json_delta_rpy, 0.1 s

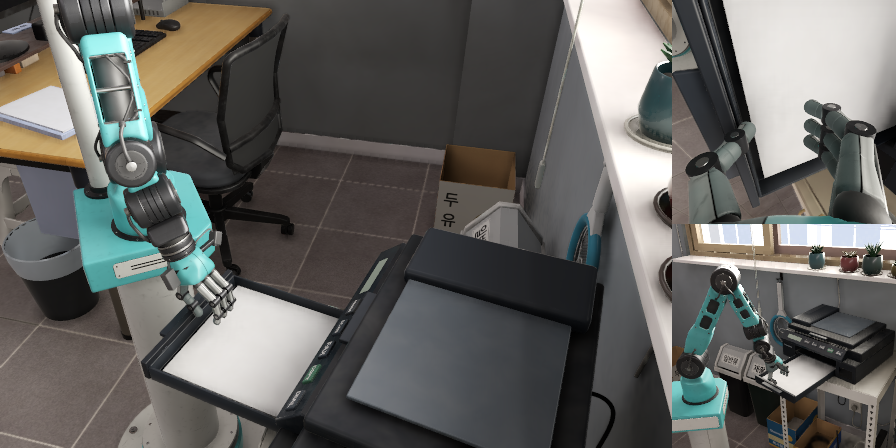R 75 -361 66, 23 -29 -93, 61 -70 37, 45, tips 0 -34 121, 19 25 123, 0 25 123, -19 25 123. Camera -21 -1130 795, 33 74 -59, 92 -40 0

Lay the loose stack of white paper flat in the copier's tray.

{"arm": {"position": {"x": -5.0, "y": 5.5, "z": 1.5}, "rotation": {"roll": 1.1, "pitch": 0.8, "yaw": 0.0}}}
